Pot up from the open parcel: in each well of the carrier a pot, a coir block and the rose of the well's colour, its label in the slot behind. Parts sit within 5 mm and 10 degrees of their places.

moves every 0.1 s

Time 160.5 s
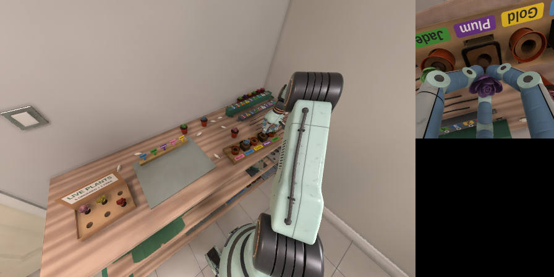C546 R589647407488599504403487521004t500490645i509505645m492505646e565544333 E467546

R500511500
R500508500
R500507500
hold
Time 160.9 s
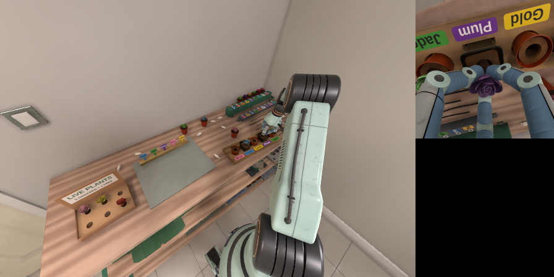C546 R589650407487599504403487521004t500490645i509505645m492505646e566546334 E467546

Rm504498499
Ri497498498m504498498
hold
Rt500501500i498499499m502499499
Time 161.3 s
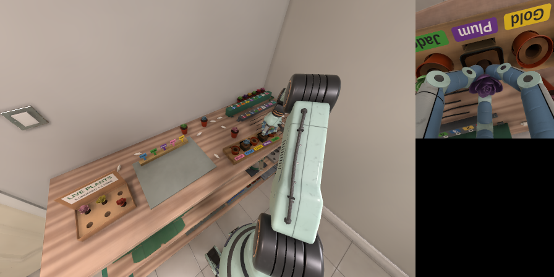C546 R589651407487599504403487521004t500490645i509505645m492505646e566546334 E467546

Ri499500500m501500500
Rt500499500i501501500m499501500
Rt500497500i503502500m497502500
Rt500494500i504503500m495502500
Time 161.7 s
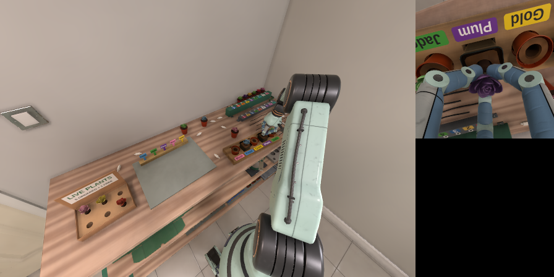C546 R589651407487599504403487521008t500488646i511506646m490506646e566546334 E467546

Rt500483500i515509500m484509500
Rt500484501i514508501
hold
Rm494503501
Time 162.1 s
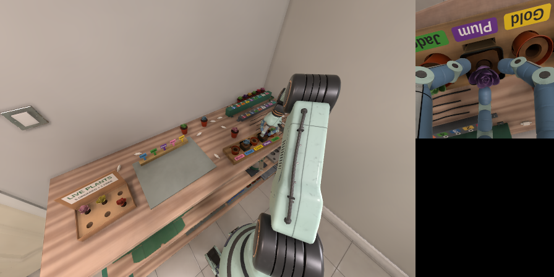C546 R589651407487599504403487521039t500472647i524513646m477514646e566546334 E467546

hold
R500499500i501501500
R500490500
R498480499
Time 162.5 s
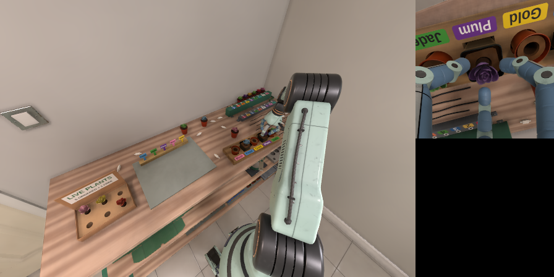C546 R589648407487599504403487521043t500471647i525515646m474515647e566545333 E467546

R488477494500501500500
R475481488
R462487482500502500500
R455494478500503500500
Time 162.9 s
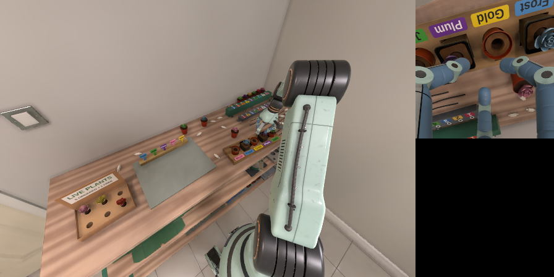C546 R576640401488599505404487524043t500471647i526515646m474515647e559536327 E467546

R452497477500503500500
R452498476499503501500
R452499476499504501500
R452500477500504500500
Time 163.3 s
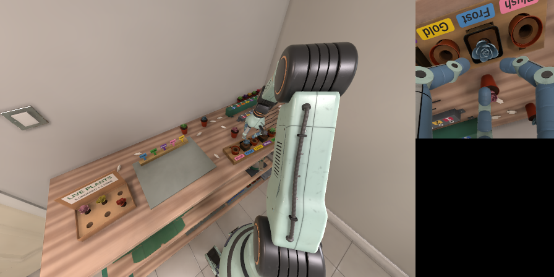C546 R558640391488599506405487528043t500471647i526515646m474515647e548527318 E467546

R451500476500504500500
R451500476500504501500
R452500477500504501500
R452500477499504501500
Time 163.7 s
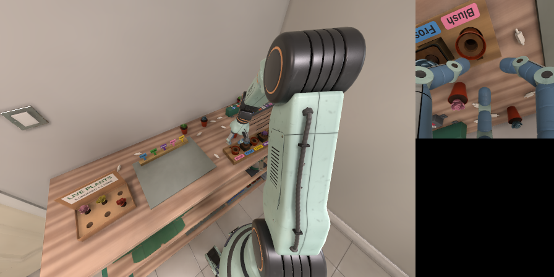C546 R534640380489599507407487535043t500471647i526515646m474515647e539521310 E467546

R451500476499504501500
R452500477500504501500
R452500477500504501500
R451500476500505501500
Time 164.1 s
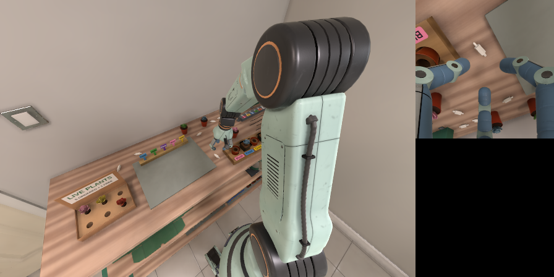C546 R516640371489599508409487540043t500471647i526515646m474515647e532518302 E467546

R451500476500505501500
R452500476500505501500
R452500477500505501500
R451500477500505501500
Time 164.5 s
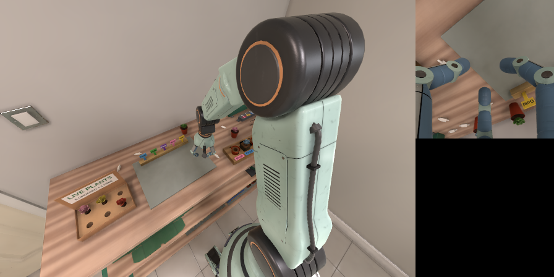C546 R492640359490599509413486548043t500471647i526515646m474515647e526516297 E467546

R452500476499505501500
R451500476499505501500
R451500477500504501500
R451500477500505502500
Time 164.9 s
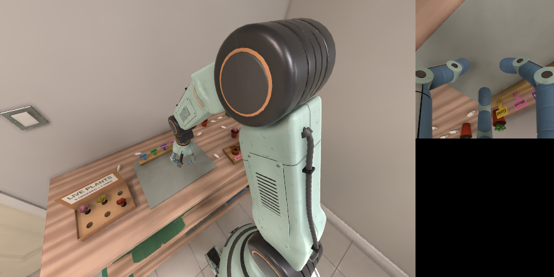C546 R470640348490599510417486554043t500471647i526515646m474515647e520517294 E467546

R452500476500505502500
R452500476500505501500
R452500476499505501500
R452500477499504501500
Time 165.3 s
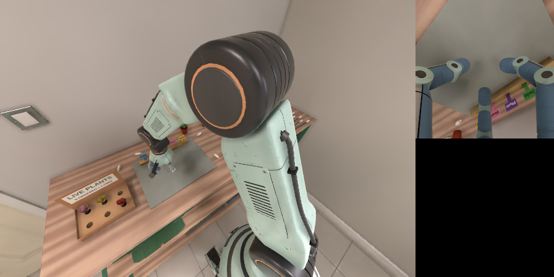C546 R449640337490599511421486560043t500471647i526515646m474515647e511520293 E467546

R452500477500504501500
R452500477500504501500
R452500476500504501500
R451500476500504501500
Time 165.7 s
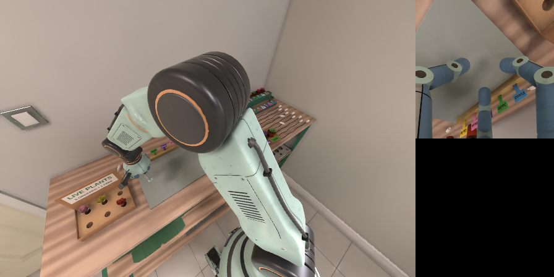C546 R428640327491599512425485565043t500471647i526515646m474515647e500525291 E467546

R451500476500504501500
R452500477500504501500
R452501477500504502500
R451502476500503501500
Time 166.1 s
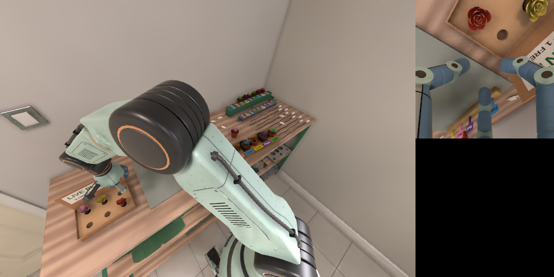C546 R407640316491599513430484569043t500471647i526515646m474515647e487532288 E467546

R452503477500503501500
R453505477500503501500
R461507480500502501500
R469510485500502501500
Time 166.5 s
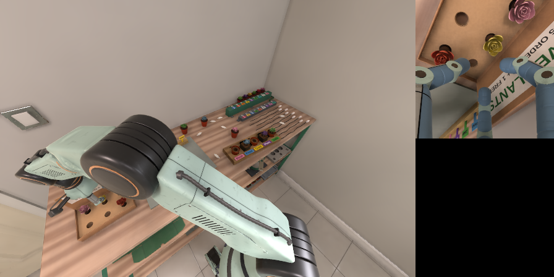C546 R388643307491599514433484572043t500471647i526515646m474515647e474544284 E467546

R481514491
R492516496
R498510499
hold
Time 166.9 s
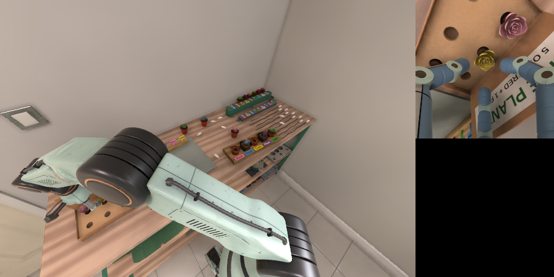C546 R384648305491599514433484573043t500471647i526515646m474515647e469550283 E467546

hold
R500509502t500501500m502499500
R498518503i499499500m501499500
R497524504
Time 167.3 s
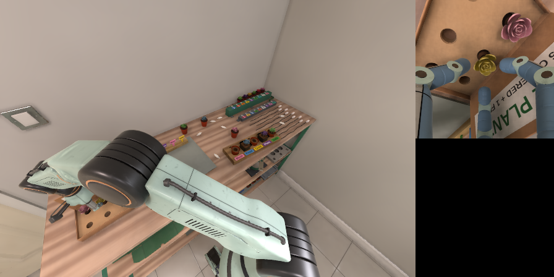C546 R384653306491599514433484573042t500471647i525515646m475514647e468552283 E467546

R497525504
R498523503
R498516503
R499509501
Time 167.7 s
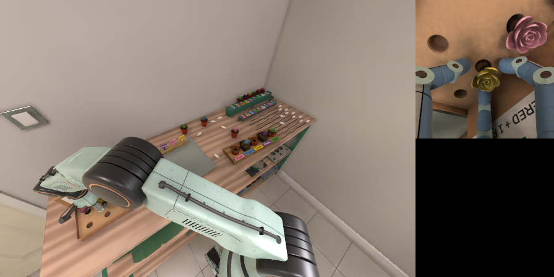C546 R383661307491599514433484573041t500472647i525514646m475514647e465558285 E467546

hold
R500500500
hold
Rt500506500i495497500m506497500
Rt500512500i490494500m511494500
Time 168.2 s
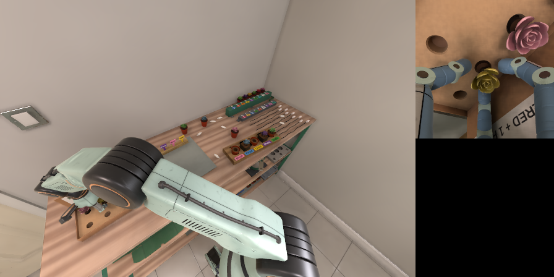C546 R383662308491599514433484573035t500475647i523513647m478513647e465558285 E467546

R500501500t500512500i490494500m511494500
Rt500512500i489494500m511494500
R500502500t500503499i496498499m505497498
Rt500505498i493496497m507496496
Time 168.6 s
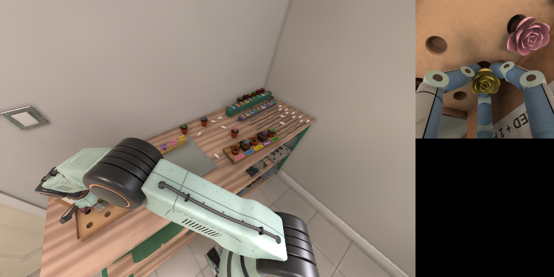C546 R383662307491599514433484573011t500486646i512507646m489506646e465558285 E467546

Rt500502499i498499499m503499499
Rt500505499i495497498m505497498
Rt500504499
R500500499
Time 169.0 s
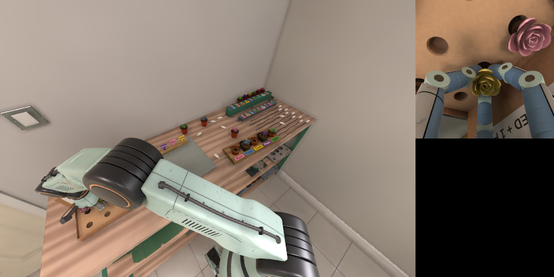C546 R383662307491599514433484573006t500489646i510506645m491505645e465558285 E467546

hold
hold
R501498500
R501489500
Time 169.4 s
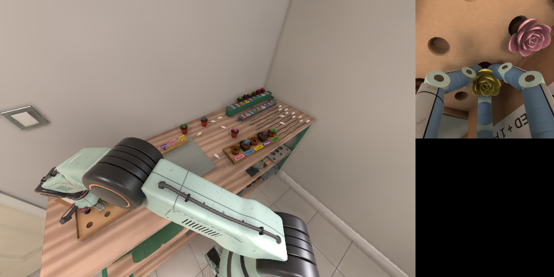C546 R384661307491599514433484573006t500489646i510506645m491505645e465558285 E467546

R501478500
R505468502500499500500
R511463504499498500500
R523463508499496499500
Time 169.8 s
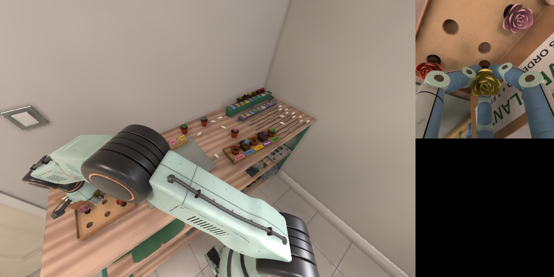C546 R387647308490599513432484571006t500489646i510506645m491505645e470550284 E467546

R536467513500496499500
R545474516500496499500
R548483517499495499500
R550490518499495498500
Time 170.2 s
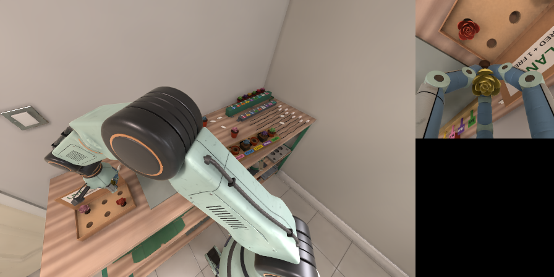C546 R406637316490599511426485566006t500489646i510506645m491505645e484534287 E467546

R550494519500495498500
R550496519500494498500
R551498518500494498500
R551500518499494499500
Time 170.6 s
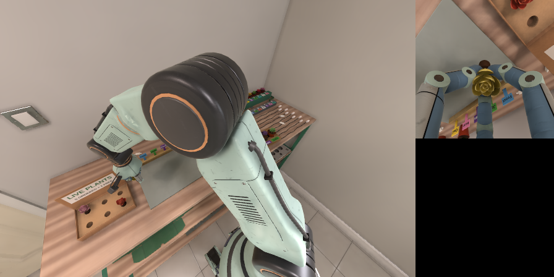C546 R428636324490599510421486559006t500489646i510506645m491505645e499524289 E467546

R550500518499494499500
R551500519500494498500
R550500519500494498500
R551500520499493498500
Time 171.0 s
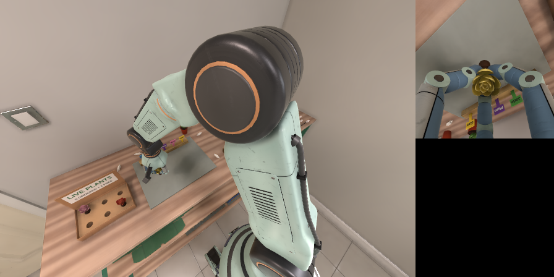C546 R451636332490599508415488551006t500489646i510506645m491505645e511518289 E467546

R550500521499493498500
R550500521500493498500
R550500522500493498500
R549500522500493498500
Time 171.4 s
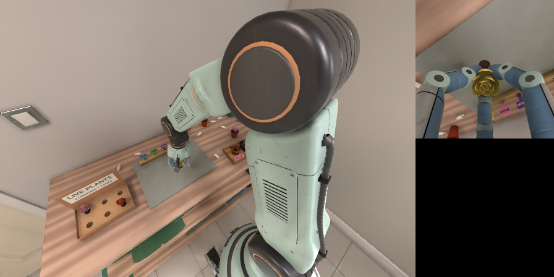C546 R473636342491599506410489542006t500489646i510506645m491505645e521515289 E467546

R549501523500493499500
R549500523500493499500
R549500524500493498500
R549500524499493498500
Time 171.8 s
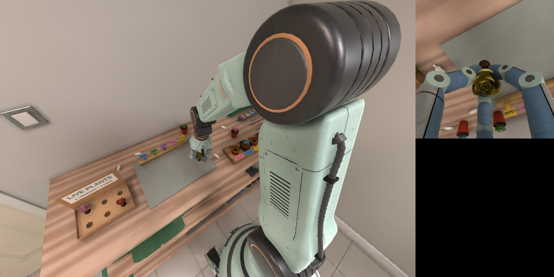C546 R494636352491600504406490532006t500489646i510506645m491505645e527514291 E467546

R549500525499493498500
R549500526500493498500
R548500526500494498500
R547500526500494499500
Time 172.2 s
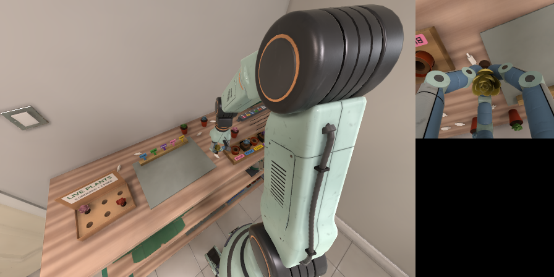C546 R515635363492600502403491523006t500489646i510506645m491505645e532515296 E467546

R547501527500493499500
R548500528500493498500
R547500528500494498500
R546500528499495499500
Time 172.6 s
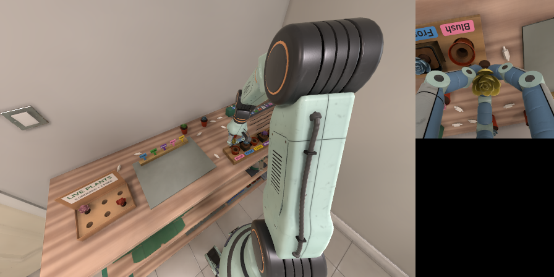C546 R536636375492600501401492514006t500489646i510506645m491505645e537518304 E467546

R547500528499495499500
R547500528500495499500
R546501527500495499500
R546501527500495499500
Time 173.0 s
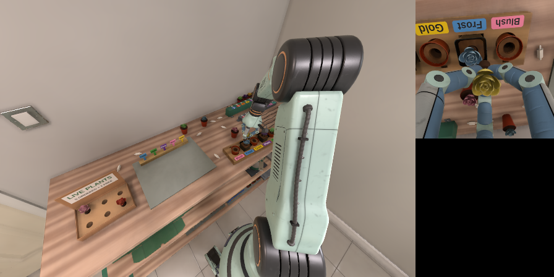C546 R553636386492600499401492507006t500489646i510506645m491505645e545524315 E467546

R545501527500496499500
R540502524500497499500
R533504519500497499500
R520508512
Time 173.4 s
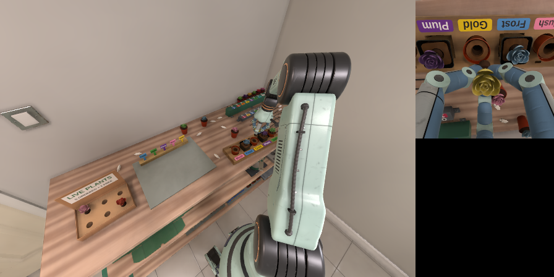C546 R572637397493600498400493501006t500489646i510506645m491505645e553532324 E467546

R509512506
R502509502
hold
hold
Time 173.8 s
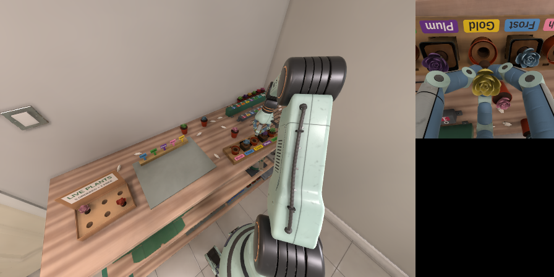C546 R573640397493600498400493501006t500489646i510506645m491505645e555534326 E467546

hold
R502509500501500502500i497499499m504498498
R503517501502500504500
R503520501501500504500
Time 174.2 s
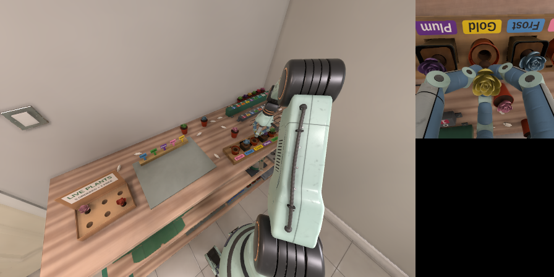C546 R574644398490599500401490501006t500489646i510506646m491505645e556535327 E467546

R501518500501500503500
R500515500
R500510500
R500508500
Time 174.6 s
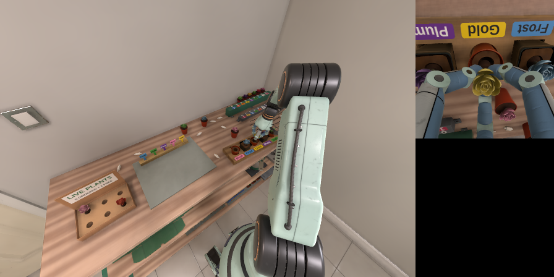C546 R574651398487599500401487501006t500489646i510506646m491505645e558538330 E467546

R500507500
R500504500
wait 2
Rt500502499m503498498
Rt500501500i499499500m501499500
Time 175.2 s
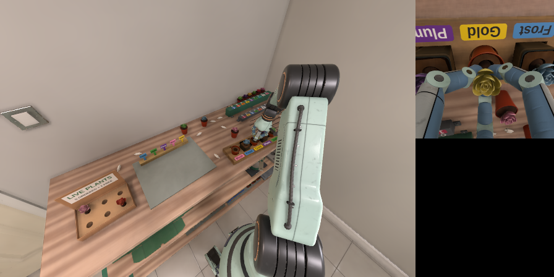C546 R574652398487599500401487501006t500489646i510506646m491505645e558539330 E467546

Rt500499500i501501500m499501500
Rt500497500i503502500m497502500
Rt500494500i505503500m495503500
Rt500483500i515508500m485508500
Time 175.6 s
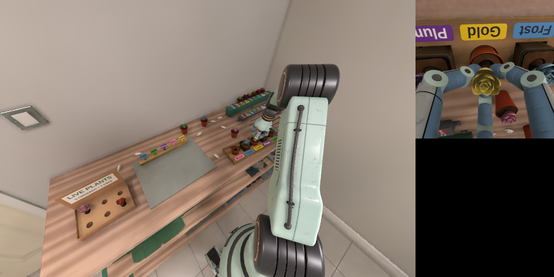C546 R574652398487599500401487501012t500486646i513508646m489507645e558539330 E467546

Ri513507501m486508501
Rm489506501
Rt500496501
hold
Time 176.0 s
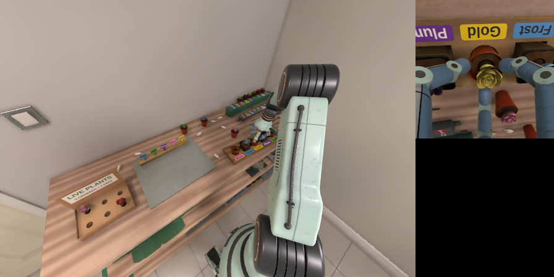C546 R574652398487599500401487501041t500471646i525515647m476514646e558539330 E467546

R500498500
R500490500m499500500
R498480499
R488478493
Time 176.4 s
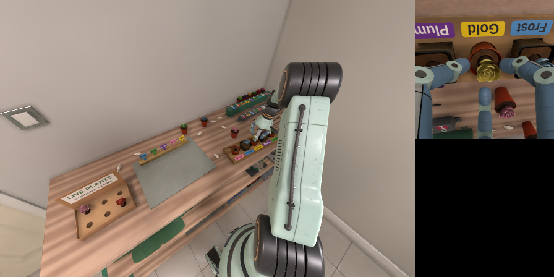C546 R574648398487599501401487501043t500470647i525515647m475515646e557537328 E467546

R476480487500501500500
R463487482500503500500
R455493478500504500500
R452497477499504500500
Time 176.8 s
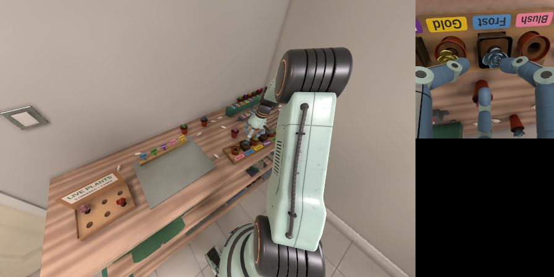C546 R562642391488599501401488504043t500470647i525515647m474515646e549528320 E467546

R452498477499505500500
R451499476500505501500
R452500476500505501500
R453500476500505500500
